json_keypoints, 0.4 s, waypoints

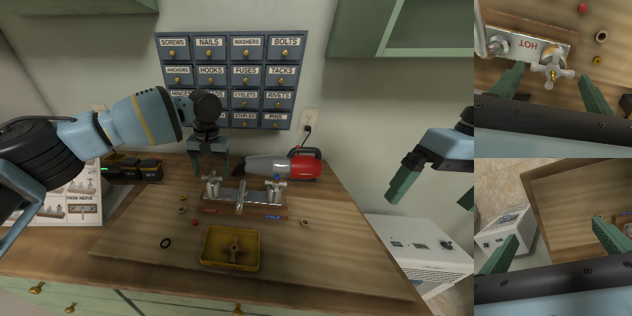R 425 -302 244, -1 0 -100, 0 100 0, 110. L 573 142 145, 1 1 -100, 0 100 1, 81. Base. Head 7 32. Camera 189 11 454, 84 11 -54, 12 -99 0
{"right": {"points": [425.3, -301.7, 364.4, 424.7, -366.6, 244.3, 424.3, -236.6, 244.4]}, "left": {"points": [572.0, 140.7, 265.0, 572.4, 192.0, 145.4, 572.8, 91.3, 144.6]}, "base": [0.0, 0.0, 0.000], "head": [0.125, 0.567]}

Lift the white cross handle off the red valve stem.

{"right": {"points": [425.3, -301.7, 364.3, 424.9, -366.6, 244.3, 424.4, -236.6, 244.3]}, "left": {"points": [572.1, 140.7, 250.0, 572.6, 192.0, 130.4, 572.9, 91.2, 129.7]}, "base": [0.0, -0.2, 0.000]}
